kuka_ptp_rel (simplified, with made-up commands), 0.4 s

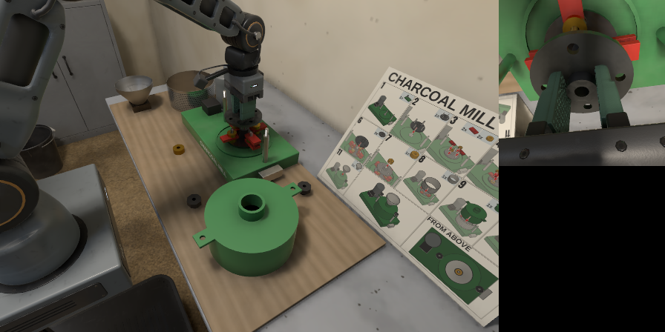R joints -14 32 91 0 57 13, 542 124 145, 0 0 -100, -2 100 0, 28. Torso joints 474. Base. Camera 243 -420 521, 37 64 -67, 87 -50 1

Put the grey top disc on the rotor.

PTP_REL {A1 0.00, A2 2.07, A3 1.06, A4 -0.02, A5 -3.14, A6 0.02}
GRIP(0.4)
